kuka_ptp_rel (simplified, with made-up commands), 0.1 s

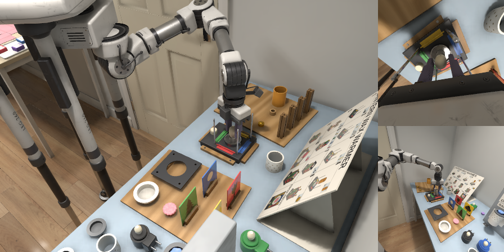R joints -42 103 93 119 80 81 -116, 647 -131 75, 0 0 -100, 64 -77 0, 37. Torso joints 592. Base. Camera 647 -860 754, -15 73 -66, 99 13 -8

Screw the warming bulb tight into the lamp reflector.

GRIP(33.0)
